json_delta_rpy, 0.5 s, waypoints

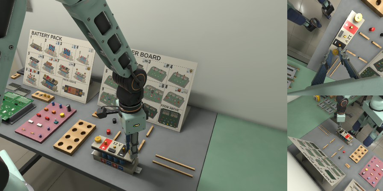R 397 -1 107, 0 0 -100, 40 92 0, 26. Base. Camera 81 -350 675, 58 55 -59, 70 -72 2

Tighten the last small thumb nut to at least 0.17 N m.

{"arm": {"position": {"x": 0.7, "y": -0.4, "z": -0.7}, "rotation": {"roll": 0.0, "pitch": 0.0, "yaw": -0.3}, "grip": 0.07}}
